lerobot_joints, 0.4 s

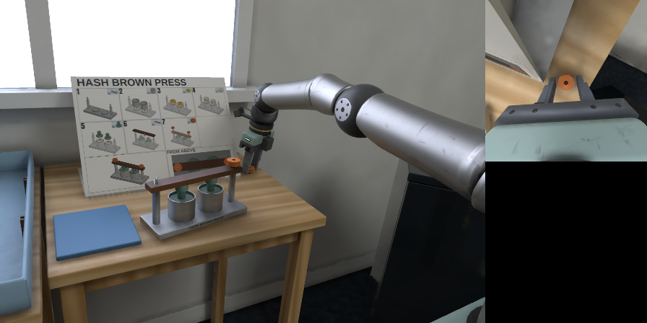R joints 5 78 5 26 1 68 -33, 809 -28 18, 15 8 -99, 48 -88 0, 41. Torso joints 473. Base. Camera -61 488 421, 81 -46 -36, -46 -88 8
{"j1.pos": 4.7, "j2.pos": 78.0, "j3.pos": 4.7, "j4.pos": 25.7, "j5.pos": 0.8, "j6.pos": 68.3, "j7.pos": -33.2, "grip.pos": 37, "t1.pos": 473.3, "forward.pos": 0.0, "left.pos": 0.0, "turn_left.pos": 0.0}

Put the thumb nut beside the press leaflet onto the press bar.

{"j1.pos": 4.7, "j2.pos": 77.9, "j3.pos": 4.7, "j4.pos": 25.8, "j5.pos": 0.8, "j6.pos": 68.2, "j7.pos": -33.2, "grip.pos": 1, "t1.pos": 473.3, "forward.pos": 0.0, "left.pos": 0.2, "turn_left.pos": 0.0}
